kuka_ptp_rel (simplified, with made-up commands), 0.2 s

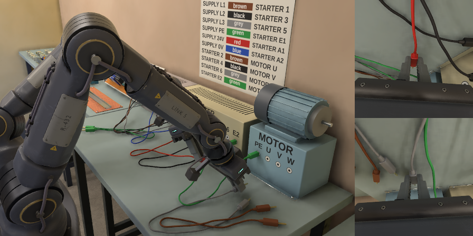R joints -2 22 -20 105 -8 19 -12, 538 -331 32, 50 -1 -86, 1 100 0, 12. L joints -23 55 18 74 -22 40 -22, 536 -169 44, 19 -46 -87, 93 37 0, 12. Torso joints 434. Base. Camera 6 -831 526, 52 76 -39, 83 -56 0

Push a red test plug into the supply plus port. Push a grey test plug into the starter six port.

R: PTP_REL {A1 -2.76, A2 -4.12, A3 -1.68, A4 1.16, A5 -1.79, A6 3.16, A7 1.58}
R: GRIP(0.0)
L: PTP_REL {A1 -1.41, A2 -6.94, A3 -2.35, A4 4.18, A5 0.70, A6 0.76, A7 6.43}
L: GRIP(0.2)
